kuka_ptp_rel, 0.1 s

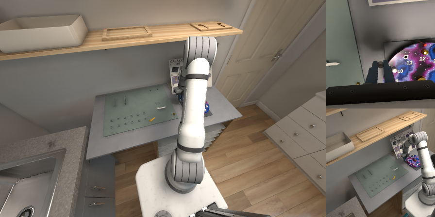R joints 27 37 102 1 41 -23, 544 -246 69, 1 0 -100, -8 -100 0, 12. Torso joints 578. Base. Head -21 50. Camera -4 122 705, 60 -23 -76, -36 -93 0

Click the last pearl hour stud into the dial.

PTP_REL {A1 1.38, A2 0.90, A3 -1.56, A4 -0.01, A5 0.67, A6 -1.37}
GRIP(0.4)
